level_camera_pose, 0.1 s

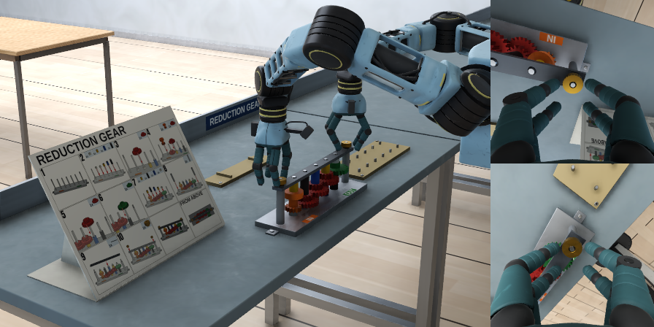R 255 608 1854, 0 100 0, 100 0 0, 32, tips 18 -24 131, 19 24 131, -19 23 131, -19 -24 131. L 58 609 1620, 0 100 0, -37 0 -93, 32, tips 19 24 131, 19 -24 131, -19 -24 131, -19 24 131. Base. Camera 733, 0 34 94, 100 0 0
R564652714500600500600500500032t500500500i500500500m500500500r500500500 L515652655500600500463500407032t500500500i500500500m500500500r500500500 B500500500

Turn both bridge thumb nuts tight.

R565652714500600500596500529032r500501500 L514652654500600500493500400032i500499500
